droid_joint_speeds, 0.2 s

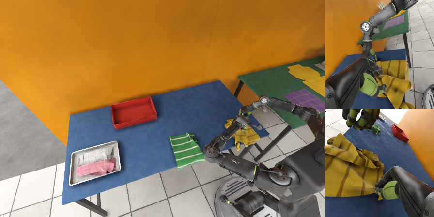R joints 70 45 -76 82 102 -59 -35, 532 -168 830, -9 6 -99, 44 90 1, 0, tips 14 38 125, 20 51 126, 5 53 126, -13 47 121, -27 49 110. L joints 76 35 -74 115 78 -59 22, 407 -19 928, -11 -15 -98, -50 86 -8, 32, tips 15 -23 125, 21 -70 126, 4 -71 125, -12 -71 122, -28 -73 109. Torso joints 354. Base. Camera 45 803 1909, 61 -26 -74, -41 -91 -2

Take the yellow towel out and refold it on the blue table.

[0.00, -0.03, 0.01, -0.07, 0.01, -0.02, -0.04, 1.00, 0.000, 0.000, 0.000, 0.000, 0.000, 0.000, 0.000, 0.000, 0.000, 0.000, 0.000, 0.000, 0.000, 0.000, 0.000, 0.00, -0.17, -0.04, -0.05, 0.00, -0.01, -0.11, 0.52, 0.000, 0.017, 0.000, 0.000, -0.017, 0.000, 0.000, -0.017, 0.000, 0.000, -0.018, 0.000, 0.000, -0.020, 0.000, 0.000, 0.000, 0.000, 0.00]
